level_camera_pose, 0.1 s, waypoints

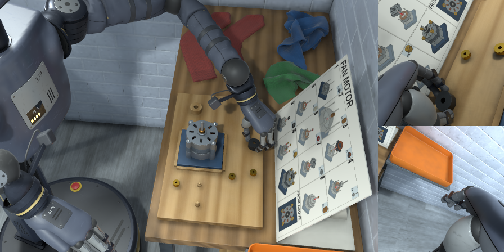R -197 772 353, 0 100 0, 92 0 -38, 96, tips 15 -12 123, 21 106 124, 4 106 125, -13 107 122, -28 104 102. L 186 1017 766, 1 100 0, -71 0 71, 29, tips 15 -24 124, 24 -67 126, 6 -68 125, -10 -40 67, -21 -39 60. Camera 1049, 0 78 63, 100 0 0
R451693338500600500592500462096t500500500i500500500m500500500r500500500l500500500 L546754441501600500429500571029t500500500i500500500m500500500r500500500l500500500

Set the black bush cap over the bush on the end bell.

L546754441500600500429500571029t500502500i500500499m500505500r500500499
